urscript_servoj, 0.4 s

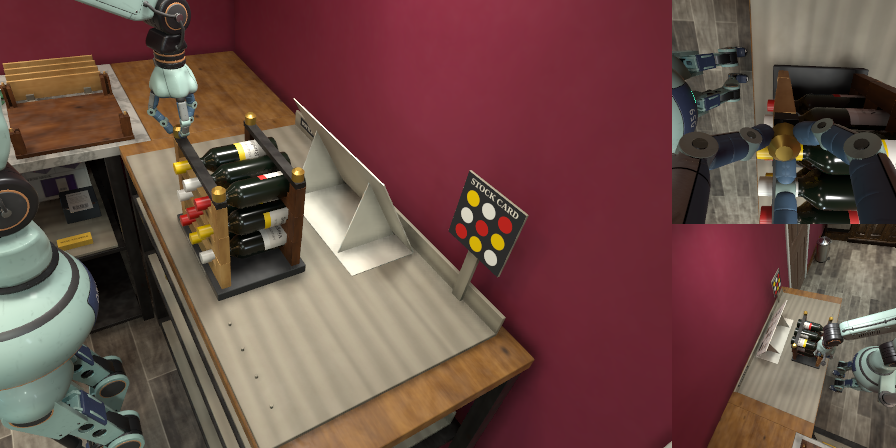R joints -19 -2 115 -2 63 47, 352 112 296, 0 -1 -100, 89 -46 1, 19, tips 0 -18 145, 16 8 145, -14 10 145. Torso joints 311. Base. Camera 121 -854 868, 44 62 -65, 86 -50 11
servoj([-0.3233, -0.0391, 2.0013, -0.0403, 1.0942, 0.8208])
rq_move(220)
set_thumb([0.000, -0.018, 0.145])
set_index([0.016, 0.008, 0.145])
set_middle([-0.014, 0.010, 0.145])
set_torso([0.311])
set_base([0.000, 0.000, 0.0000])

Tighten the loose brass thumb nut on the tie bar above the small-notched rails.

servoj([-0.3286, -0.0414, 1.9987, -0.0481, 1.0989, 1.2328])
rq_move(247)
set_thumb([0.001, 0.006, 0.131])
set_index([-0.019, -0.006, 0.119])
set_middle([0.019, -0.011, 0.118])
